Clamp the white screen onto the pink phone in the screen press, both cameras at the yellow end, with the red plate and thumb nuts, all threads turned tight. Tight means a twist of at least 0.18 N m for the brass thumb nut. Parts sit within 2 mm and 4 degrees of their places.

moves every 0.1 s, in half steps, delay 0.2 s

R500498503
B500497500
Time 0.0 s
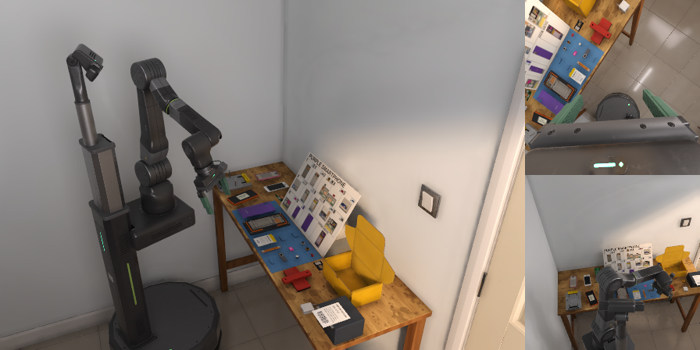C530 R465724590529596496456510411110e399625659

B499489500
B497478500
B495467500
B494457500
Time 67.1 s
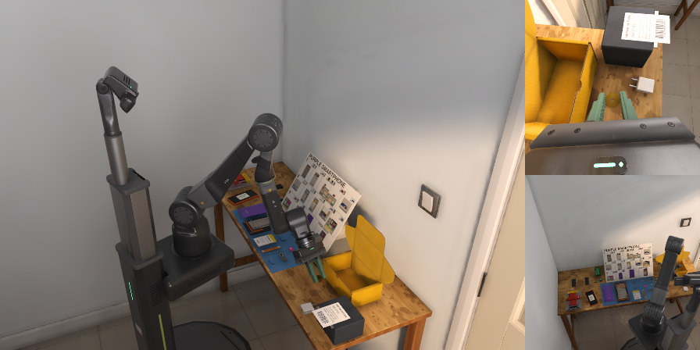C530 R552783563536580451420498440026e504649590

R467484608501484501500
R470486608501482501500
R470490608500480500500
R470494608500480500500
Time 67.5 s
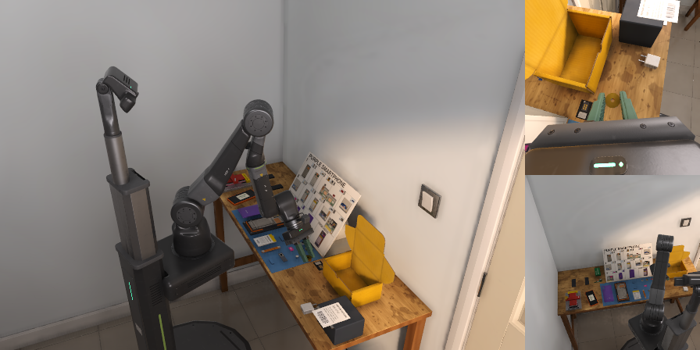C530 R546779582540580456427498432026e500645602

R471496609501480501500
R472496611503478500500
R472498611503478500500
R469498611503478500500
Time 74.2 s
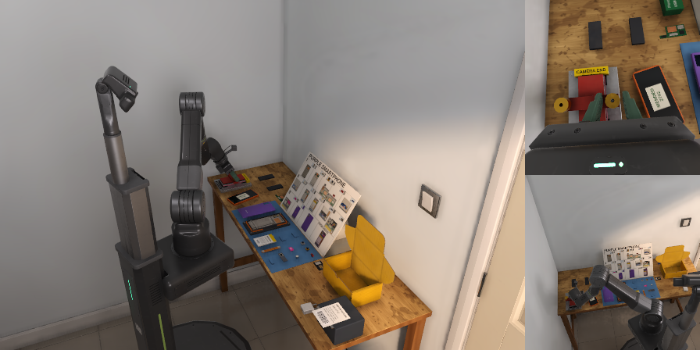C530 R469788748546587519539500408036e433664683

R494502497485500536500
R496504496485500536500
R496504496486500535500
R496502496488500531483
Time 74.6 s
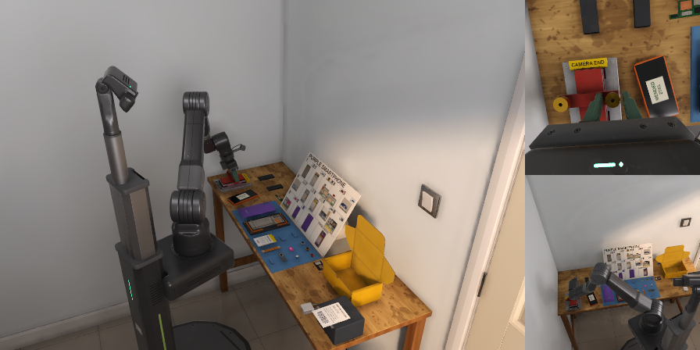C530 R468789747519598507539500408036e439664683

R496500496492500524500
R497500497495506515500
R497498497497546508500
R499498499500588503500
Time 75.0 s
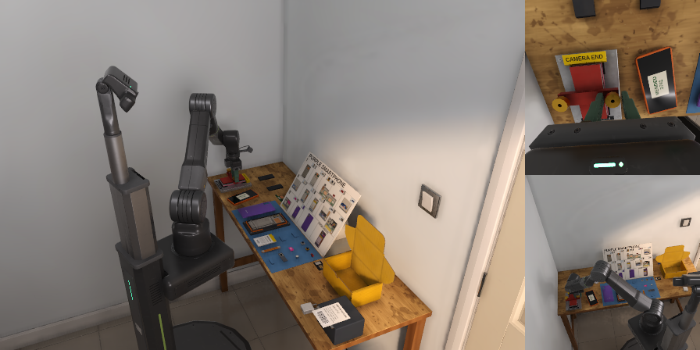C530 R468790747502600501538500408026e443666684

R499498499500608500500
R499498499500614500500
R499498499500614500504
R499498499500614500500
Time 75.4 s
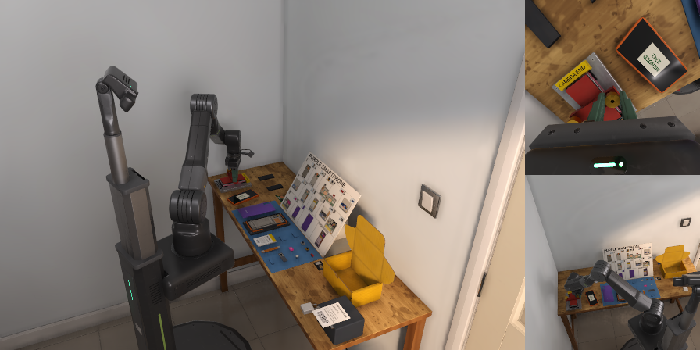C530 R468790747500600500466500406025e444667684

R499498499501612499500
R500498500500612500500
R500498500500614500500
R500498500501614499500
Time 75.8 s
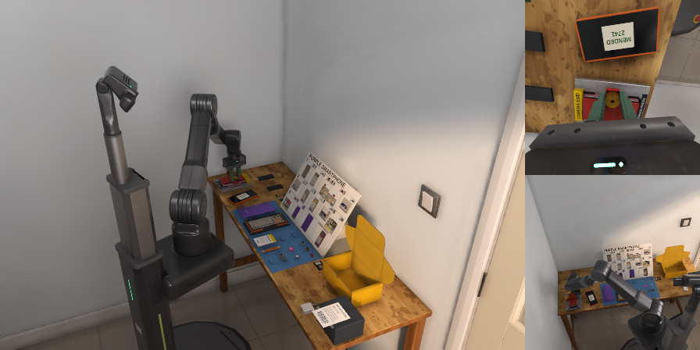C530 R467790747500600500412500452026e444667684

R500498500501612499500
R500498500501612499500
R500498500501614499500
R500498500501614499500
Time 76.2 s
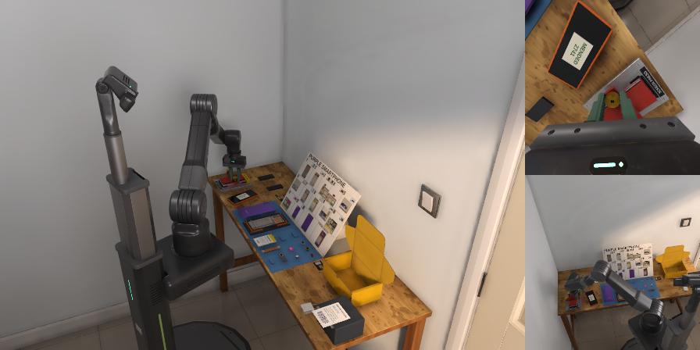C530 R467790747500600500410500543026e444667684

R500498500501614499500
R500498500501612499500
R501498499501612499500
R501498499501614499500
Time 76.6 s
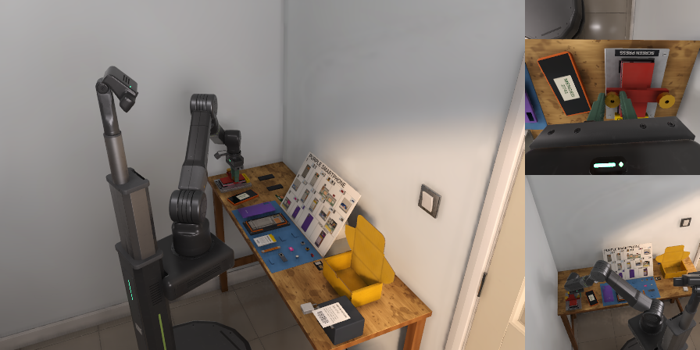C530 R467790747500600500462500592025e444667684

R501498499500614500500
R501496499500612500500
R501496499501612499500
R501496499501612499510
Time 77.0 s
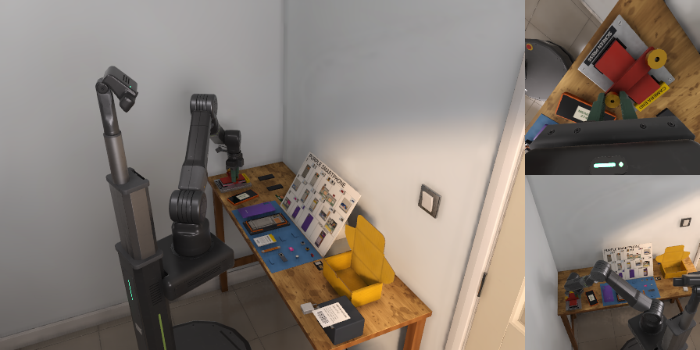C530 R467790747500600500543500590025e444667684

R500496497500612500508
R500496497500598500500
R500496497501522499500
R500498497500438500500
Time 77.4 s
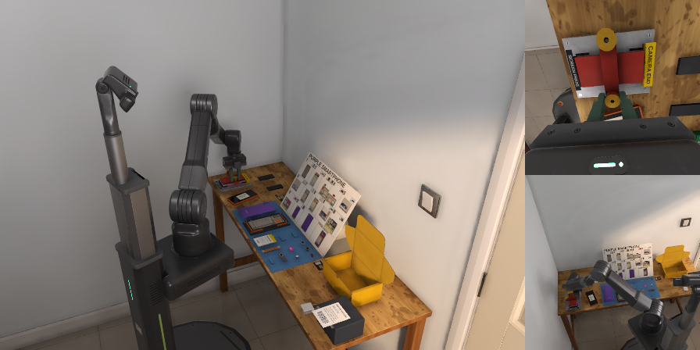C530 R467790747500600500597500523035e444667684

R499500499500394500500
R499498499500386500500
R500498497500386500500
R500498497500388500500
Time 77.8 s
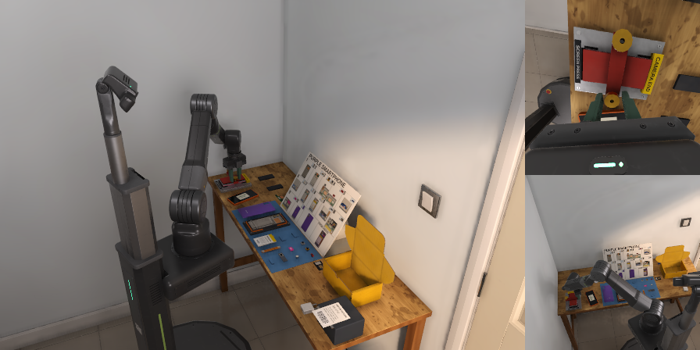C530 R467790747500600500573500568033e444667684

R500498497500388500500
R500498497500386500500
R500498497500386500500
R500498497500388500500
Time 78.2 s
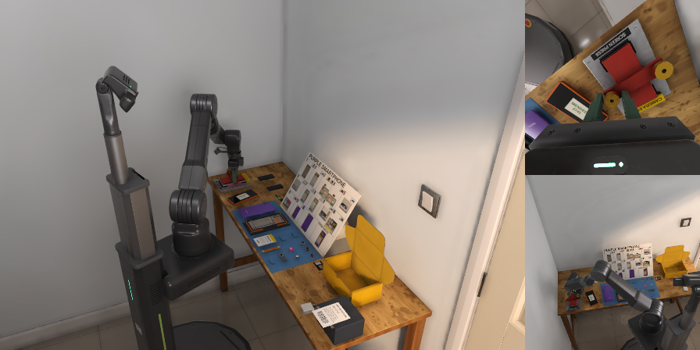C530 R467790747500600500499500600033e444667684

R500498497500388500500
R500498497500386500500
R500498497500386500500
R499498499500388500500
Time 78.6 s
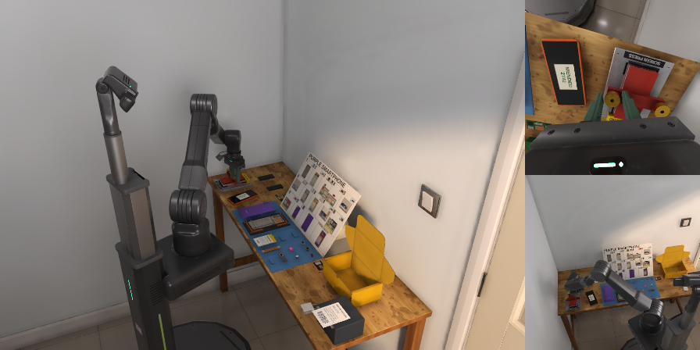C530 R468790747500600500425500566033e444667684

R499498499500388500500
R500498497500386500500
R500498497500386500500
R500498497500388500500
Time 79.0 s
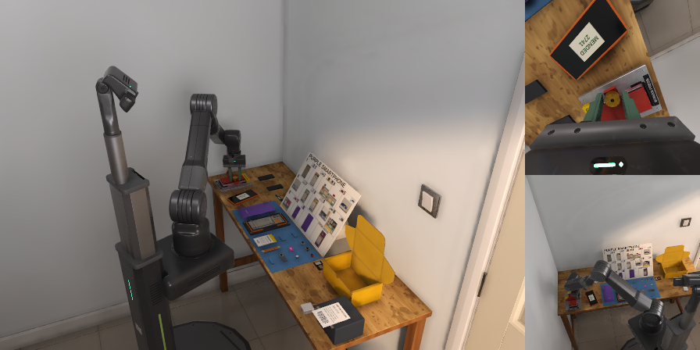C530 R467790747500600500401500489033e444667684

R500498497500388500500
R500498497500388500500
R500498497500386500500
R499498499500386500500
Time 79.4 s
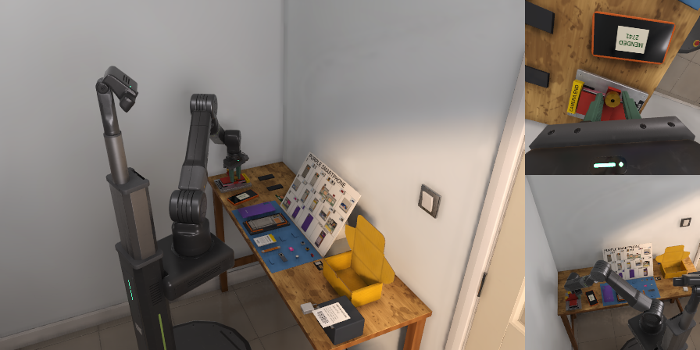C530 R467790747500600500442500419033e444667684

R499498499500388500500
R500498497500388500486
R500498497500386500500
R500498497501394501500
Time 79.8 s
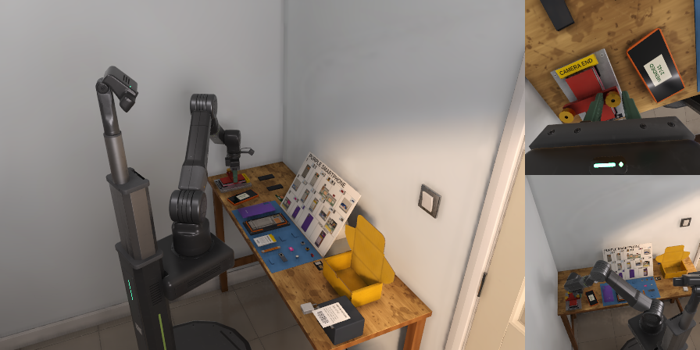C530 R467790747500600500521500402033e444667684

R500498497501434501500
R500498497500476500500
hold
hold
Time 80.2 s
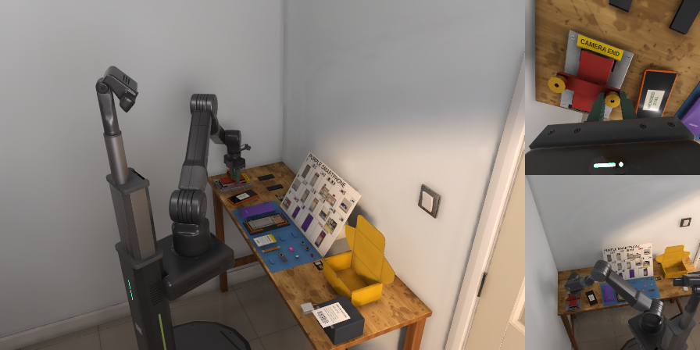C530 R467790747500600500573500432026e444667684

R500498497500500500494
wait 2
R500498497501546499500
R499498499501594499500
R499498499500612500500
R499498499500612500500
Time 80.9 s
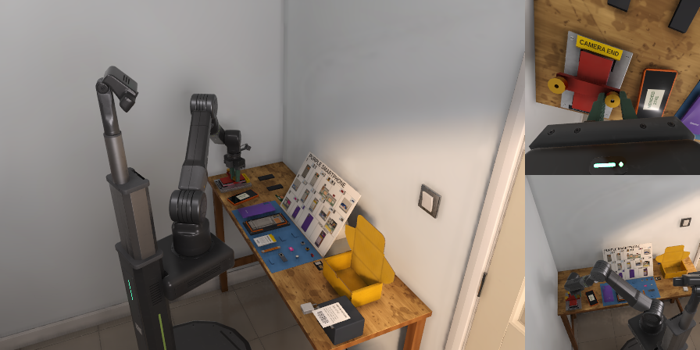C530 R467790747500600500565500424025e444667684

R499498499500612500500
R499498499500614500500
R499498499500614500500
R499498499500612500500
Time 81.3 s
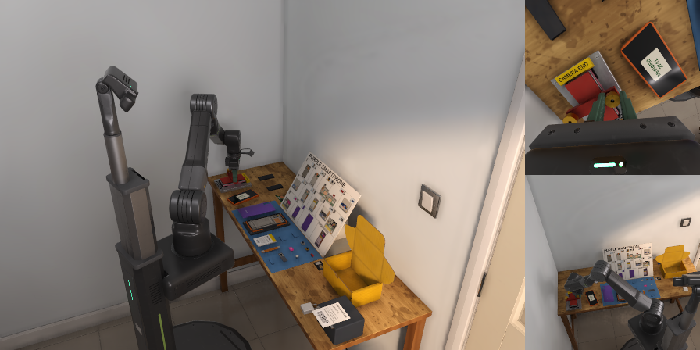C530 R468790747500600500487500401025e444667684

R499498499500612500500
R499498499500614500500
R500498500500614500500
R500498500503614500500
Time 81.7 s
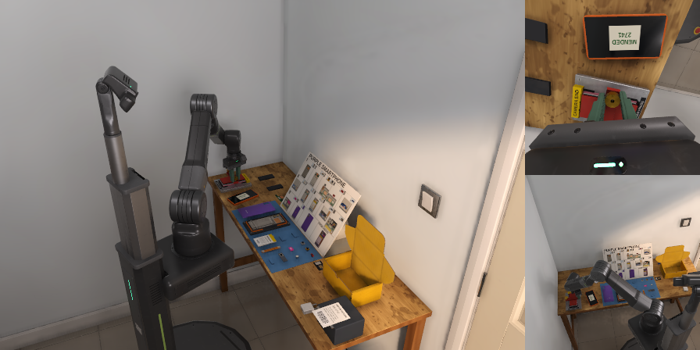C530 R467790747500600500412500452025e444667684

R500496500503612500500
R500496500500612500500
R500496500500614500500
R500496500501614499500
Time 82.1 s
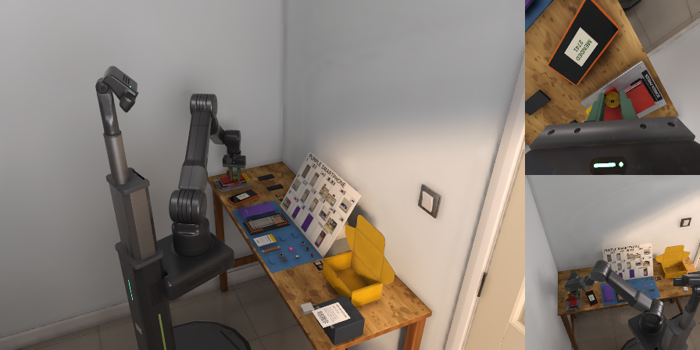C530 R467790747500600500405500533025e444667684

R500496500501612499500
R499496499501612499500
R499496499501614499500
R499496499500614500500
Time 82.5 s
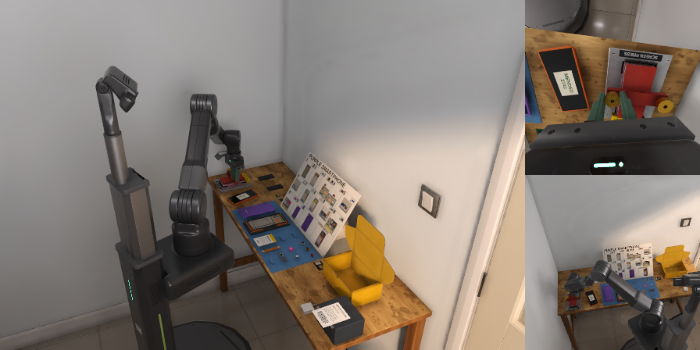C530 R467790747500600499452501587025e444667684

R501496499501614501500
R501496499503612500500
R501496499501612499500
R499496499500614500510
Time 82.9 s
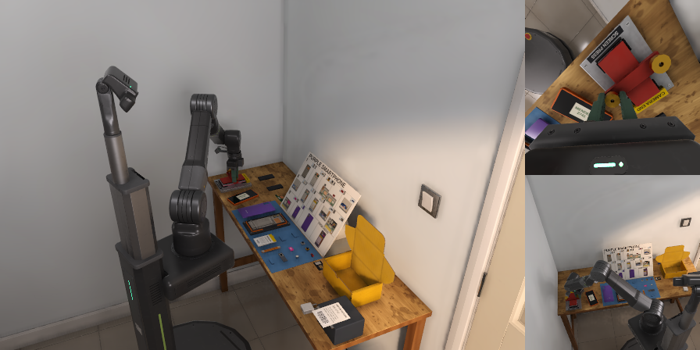C530 R467790747500600500533500594025e444667684

R499496499500614500509
R499496499501598499500
R501496499501520499500
R500496497500436500500
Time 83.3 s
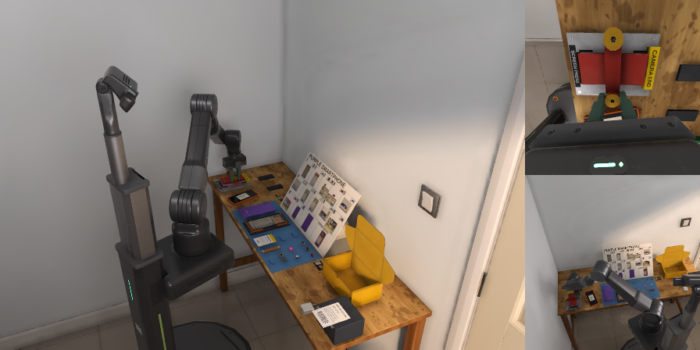C530 R467790747500600500592500539025e444667684

R500498497500396500500
R500498497500388500500
R500498497500386500500
R500498497500386500500
